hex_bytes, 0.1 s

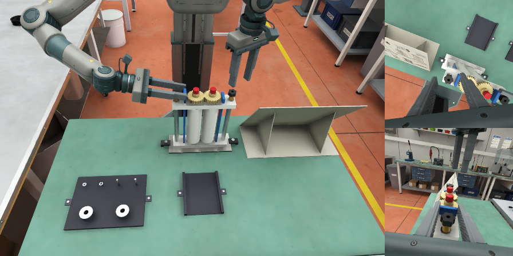R -15 547 666, 97 22 6, 7 0 -100, 41. L 173 478 654, 0 100 1, -83 1 -55, 54. Base. Camera 1602, 3 74 67, 100 -4 0

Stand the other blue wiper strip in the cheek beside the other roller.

7D57FA801800800800C2A80080080080080080094C800800800
